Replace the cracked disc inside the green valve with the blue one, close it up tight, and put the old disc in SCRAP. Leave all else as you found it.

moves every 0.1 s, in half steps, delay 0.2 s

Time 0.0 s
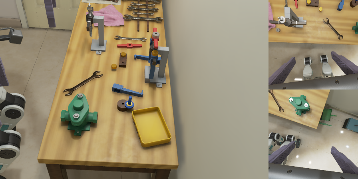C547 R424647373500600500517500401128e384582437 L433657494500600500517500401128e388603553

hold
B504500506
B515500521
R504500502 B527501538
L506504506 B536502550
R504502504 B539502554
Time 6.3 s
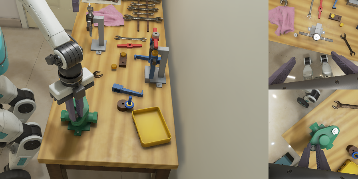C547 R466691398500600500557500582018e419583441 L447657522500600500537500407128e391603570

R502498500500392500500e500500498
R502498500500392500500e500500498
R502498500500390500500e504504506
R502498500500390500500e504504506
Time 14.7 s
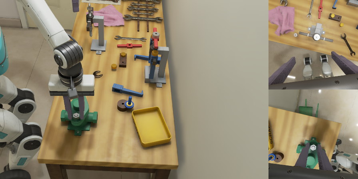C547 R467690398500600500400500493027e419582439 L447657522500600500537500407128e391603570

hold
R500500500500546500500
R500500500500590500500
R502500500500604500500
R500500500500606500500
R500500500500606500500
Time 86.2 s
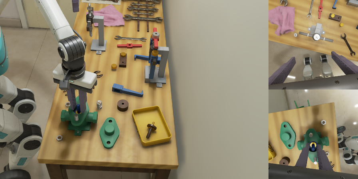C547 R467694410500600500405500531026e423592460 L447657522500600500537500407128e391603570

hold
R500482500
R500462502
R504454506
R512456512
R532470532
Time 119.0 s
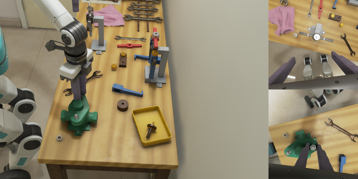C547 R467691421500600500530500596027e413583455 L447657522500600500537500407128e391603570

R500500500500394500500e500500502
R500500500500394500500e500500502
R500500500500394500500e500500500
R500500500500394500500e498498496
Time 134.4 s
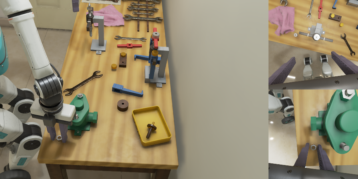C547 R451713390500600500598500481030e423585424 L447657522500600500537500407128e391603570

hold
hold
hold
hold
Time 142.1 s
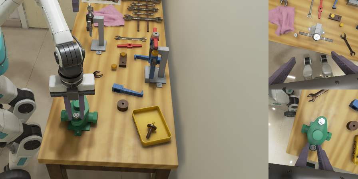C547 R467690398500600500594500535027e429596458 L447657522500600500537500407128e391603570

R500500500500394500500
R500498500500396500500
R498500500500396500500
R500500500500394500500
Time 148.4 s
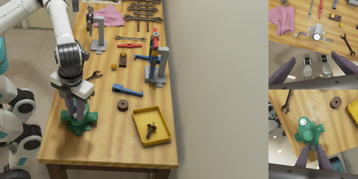C547 R467691398500600500595500468027e438614467 L447657522500600500537500407128e391603570

R500498500498394500500
R500498500498394500500
R500500500500394500500e486464484
R498500500500394500500
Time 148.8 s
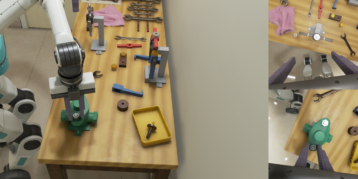C547 R467690398500600500588500547027e435608465 L447657522500600500537500407128e391603570

R500500498500394500500
R500500500500394500500
R500500500500394500500e480464474
R500500500500396500500
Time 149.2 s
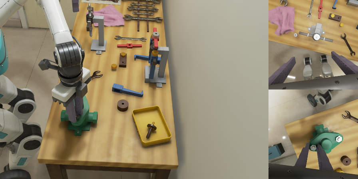C547 R467691398500600500527500596027e432600461 L447657522500600500537500407128e391603570

R500500500500396500500
R500500500500394500500
R500500500500394500500
R500498500500394500500
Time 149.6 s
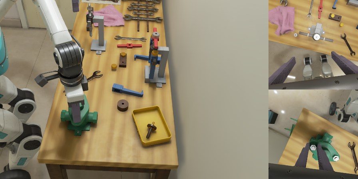C547 R466691398500600500450500587027e427593455 L447657522500600500537500407128e391603570

R500500500500394500500
R500500500500394500500
R500500500500396500500
R500500500500396502500
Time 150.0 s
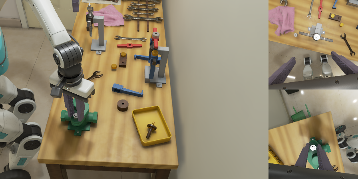C547 R467691398500600500406500533027e423588449 L447657522500600500537500407128e391603570

R500500500500402502500
R500500500500438500500
hold
hold
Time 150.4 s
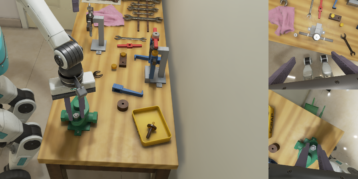C547 R467691398500600500409500459027e418581437 L447657522500600500537500407128e391603570

R500500500500502500473
hold
hold
hold
hold
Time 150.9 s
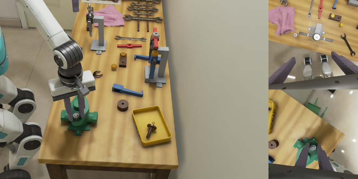C547 R466691398500600500409500458027e418581437 L447657522500600500537500407128e391603570

hold
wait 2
R500500500500546500500
R500500500500592500500
R500500500500608500500
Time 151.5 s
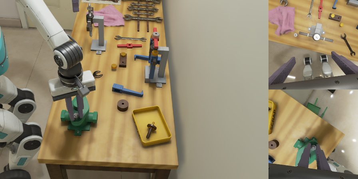C547 R467691398500600500407500462018e419582439 L447657522500600500537500407128e391603570

R500500500500610500500
R500500500500610500500
R500500500500608500500
R500500500500608500500
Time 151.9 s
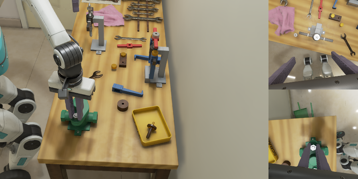C547 R467691398500600500409500542018e424588450 L447657522500600500537500407128e391603570

R500500500500610500500
R500500500500610500500
R500500500500608500500e518532526
R500500500500608500500
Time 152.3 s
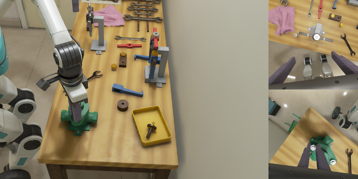C547 R467691398500600500460500592018e428594456 L447657522500600500537500407128e391603570

R500500500500610500500
R500500500500610500500
R500500500500610500500e516532516
R500500500500610500500
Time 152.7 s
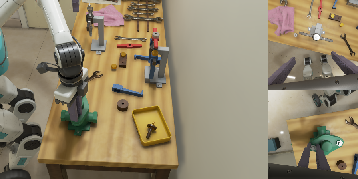C547 R467691398500600500550500586018e433604463 L447657522500600500537500407128e391603570

R500500500500610500500
R500500500500610500500
R500500500500608500500e512526508
R500500500500608500500
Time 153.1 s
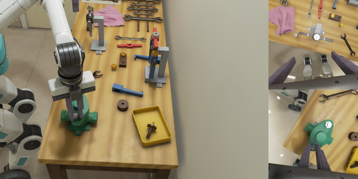C547 R467691398500600500598500521018e437612467 L447657522500600500537500407128e391603570

R500500500500610500500
R500500500500610500500
R500500500500610500500e508524504
R500500500500610500500
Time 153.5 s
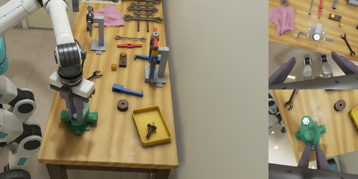C547 R467691398500600500581500442018e439618468 L447657522500600500537500407128e391603570

R500500500500610500500
R500500500500610500500
R500500500500602500510e508518498
R500500500500564500509
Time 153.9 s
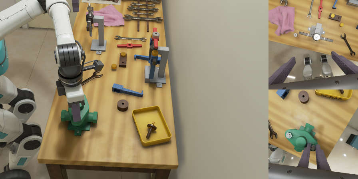C547 R467691398500600500522500402018e441623469 L447657522500600500537500407128e391603570

hold
hold
hold
hold
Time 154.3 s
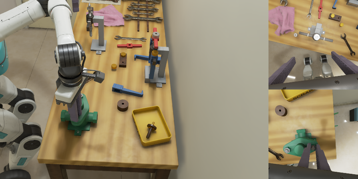C547 R467691398500600500473500404027e442625469 L447657522500600500537500407128e391603570

hold
hold
R498500500500456500500
R498500500500412500500
R500500500500396500500
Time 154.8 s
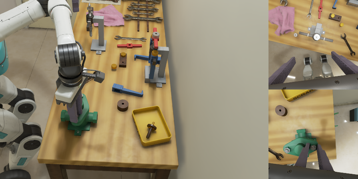C547 R466691398500600500486500401027e441625469 L447657522500600500537500407128e391603570

R500500500500394500500e492472494
R500500500500394500500
R500500500500394500500
R500500500500394500500e490472494
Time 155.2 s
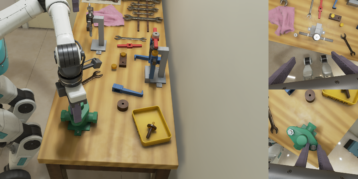C547 R467691398500600500561500421027e440619468 L447657522500600500537500407128e391603570

R502498500500394500500
R500498500498394500500
R500500500500394500500e486470492
R500500500500394500500
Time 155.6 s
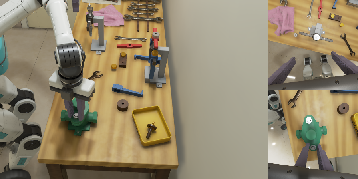C547 R467691398500600500599500489027e438614467 L447657522500600500537500407128e391603570

R500500498500394500500
R500500500500394500500
R500500500500394500500e484464484
R498500500500394500500
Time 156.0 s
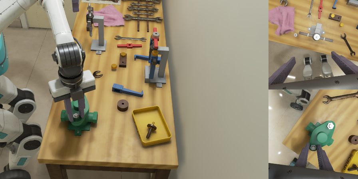C547 R467691398500600500576500565027e435607464 L447657522500600500537500407128e391603570

R498500500500394500500
R500500500500396500500
R502500500500396500500
R500500500500394500500e480462468
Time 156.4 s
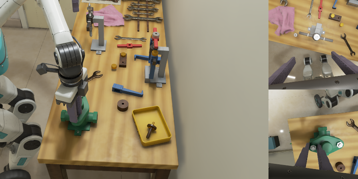C547 R466691398500600500507500600027e431599460 L447657522500600500537500407128e391603570

R500500500500394500500
R500498500502394500500
R500500500502394500500
R500500500500394500500
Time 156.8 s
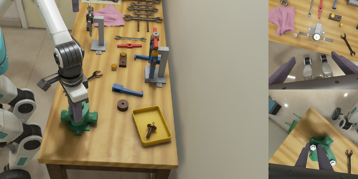C547 R466691398500600500440500580027e428593455 L447657522500600500537500407128e391603570

R500500500500396500500
R500500500500396500500
R500500500500402500500
R500500500500438500500
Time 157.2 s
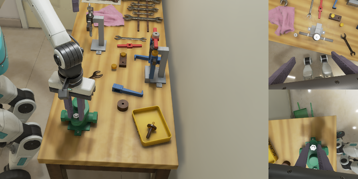C547 R467691398500600500400500502027e421585444 L447657522500600500537500407128e391603570

hold
hold
R500500500500502500473
hold
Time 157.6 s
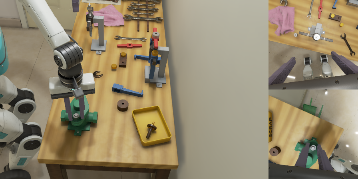C547 R467691398500600500403500475027e420583440 L447657522500600500537500407128e391603570

R500500500500500500500
hold
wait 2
R500500500500544500500
R500500500500588500500
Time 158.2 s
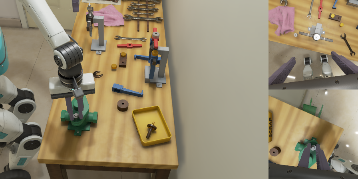C547 R467691398500600500403500475018e420583441 L447657522500600500537500407128e391603570

R500500500500602500500
R500500500500604500500
R500500500500604500500
R500500500500602500500
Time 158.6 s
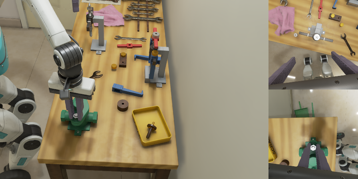C547 R467691398500600500407500536018e424588450 L447657522500600500537500407128e391603570

R500500500500602500500
R500500500500604500500
R500500500500604500500
R500500500500604500500
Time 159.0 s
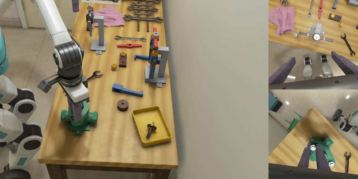C547 R466691398500600500460500592018e429596458 L447657522500600500537500407128e391603570

R500500500500604500500
R500500500500604500500e516530516
R500500500500602500500
R500500500500602500500
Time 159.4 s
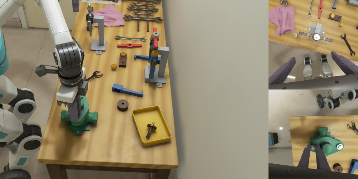C547 R466691398500600500537500593018e433603463 L447657522500600500537500407128e391603570

R500500500500604500500
R500500500500604500500
R500500498500604500500e512526506
R500500498500604500500
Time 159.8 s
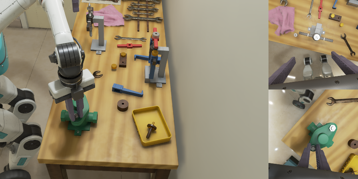C547 R467691398500600500592500539018e436611466 L447657522500600500537500407128e391603570

R500500498500604500500
R500500498500604500500
R500500498500604500500e508522506
R500500500500604500500
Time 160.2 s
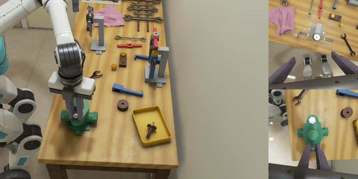C547 R467691398500600500593500462018e439617468 L447657522500600500537500407128e391603570

R498500500500604500500
R498500500500600500500
R498500500500582500500
R498500500500562500500
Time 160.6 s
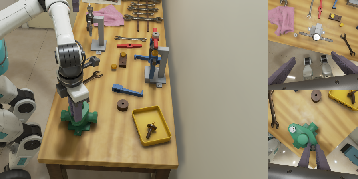C547 R467691398500600500539500408018e441623469 L447657522500600500537500407128e391603570

R498500500500552500500e502504500
R498500500500548500500
R500500500500534500500
hold
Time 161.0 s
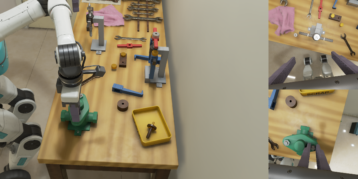C547 R467691398500600500495500400019e441625469 L447657522500600500537500407128e391603570

hold
R500500500500502500510
R500500500500502500507
hold
hold
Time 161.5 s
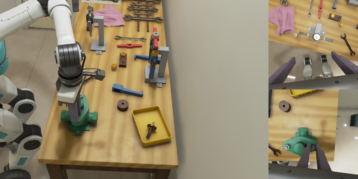C547 R466691398500600500485500401020e442625469 L447657522500600500537500407128e391603570

hold
hold
R500488500
R500476500
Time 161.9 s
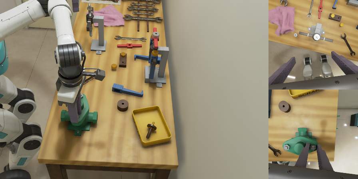C547 R467691398500600500485500401027e442625469 L447657522500600500537500407128e391603570

R498456500
R492440502500500500540
R478430508500500500540
R462430514502500500540
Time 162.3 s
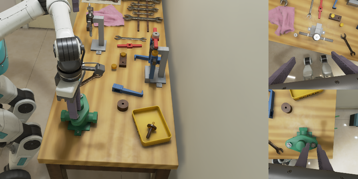C547 R466684398500600500484500401027e441623469 L447657522500600500537500407128e391603570

R456436516502500500540
R460446514500500500540e472470514
R470462510500500500540e478476510
R482476508500500502533e486486506
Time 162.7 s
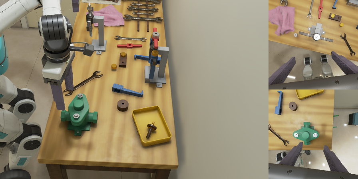C547 R457668402501600500484500401095e434614472 L447657522500600500537500407128e391603570

R492490504
hold
hold
hold
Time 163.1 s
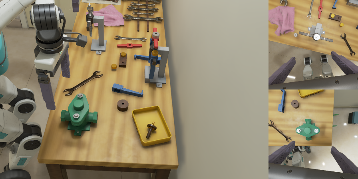C547 R455665403500600500484500401128e433612473 L447657522500600500537500407128e391603570

hold
hold
hold
hold
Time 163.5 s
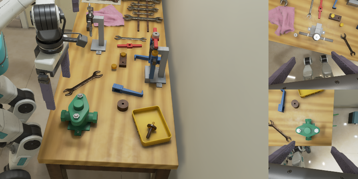C547 R455665403500600500484500401128e433612473 L447657522500600500537500407128e391603570

hold
hold
hold
hold
